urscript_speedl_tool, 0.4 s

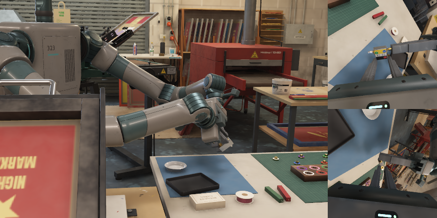R 214 367 1239, 46 55 70, -5 -77 64, 13. L 200 412 1281, 0 79 -62, -46 -55 -70, 40. Camera 502, 0 21 98, 100 -2 0

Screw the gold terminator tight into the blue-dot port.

speedl(in_tool([-0.001, 0.000, 0.000, 0.01, 0.00, 0.03]), a=5) # right
rq_move(254) # right
speedl(in_tool([0.000, 0.000, 0.000, 0.00, 0.00, 0.00]), a=5) # left
rq_move(253) # left
